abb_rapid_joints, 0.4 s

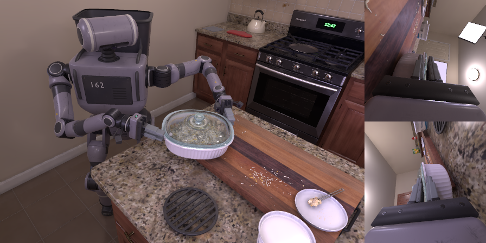R joints 54 -13 -55 84 -139 38 92, 454 266 125, 33 93 -14, -5 -13 -99, 13. L joints 91 134 -98 127 -22 1 17, 349 555 128, 99 10 -10, 10 1 99, 13. Torso joints 319. Camera 1197 304 707, -82 5 -57, 2 100 4
T_ROB_R: MoveAbsJ [53.6,-12.8,-55.2,83.9,-139.3,38.0,91.5], vmax, fine, tool0;
T_ROB_R: g_MoveTo 12.9;
T_ROB_L: MoveAbsJ [90.6,134.0,-97.6,127.2,-22.2,0.5,17.5], vmax, fine, tool0;
T_ROB_L: g_MoveTo 12.6;
Set_torso [319.4];

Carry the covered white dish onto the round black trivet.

T_ROB_R: MoveAbsJ [56.7,-13.2,-51.9,82.3,-140.6,38.4,93.5], vmax, fine, tool0;
T_ROB_R: g_MoveTo 0.0;
T_ROB_L: MoveAbsJ [86.6,123.9,-90.6,121.9,-19.8,0.3,19.7], vmax, fine, tool0;
T_ROB_L: g_MoveTo 0.0;
Set_torso [320.6];
